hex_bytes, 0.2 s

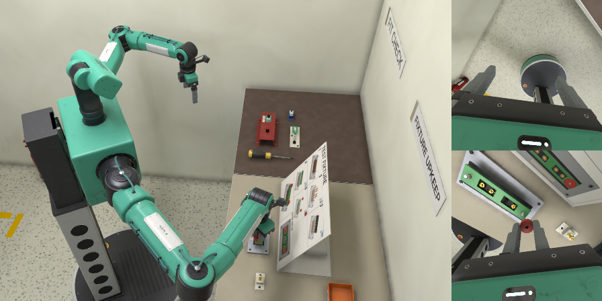R 94 1347 890, 0 100 0, 64 0 -77, 23. L -177 1209 1554, 0 100 0, 39 0 -92, 110. Base. Camera 1437, -1 71 70, 100 2 0

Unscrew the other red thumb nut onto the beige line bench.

6FB89784E806803BFAE18800800800800800800000800800800
